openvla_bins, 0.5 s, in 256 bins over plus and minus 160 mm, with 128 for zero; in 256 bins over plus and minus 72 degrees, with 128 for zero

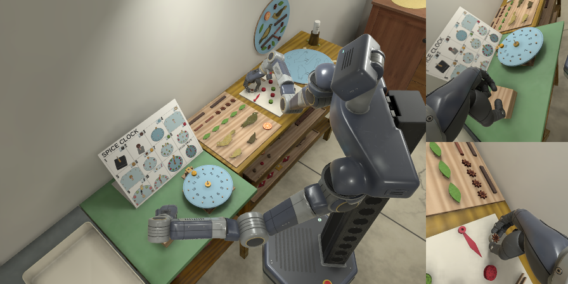R 222 -292 1864, 7 63 77, -99 -7 15, 17, tips 15 32 124, 24 64 125, 6 64 125, -10 40 64, -21 40 58. L -141 306 1234, 7 63 77, 6 77 -63, 9, tips 17 -30 106, 18 -64 108, 7 -44 74, -10 -40 66, -21 -39 60. Base. Camera 1296, -7 -63 -77

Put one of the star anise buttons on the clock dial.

112 151 82 128 127 126 5 128 129 127 128 126 128 128 126 128 128 128 125 128 128 126 128 128 128 128 128 128 24 128 128 128 128 128 128 128 128 128 128 128 128 128 128 128 128 128 128
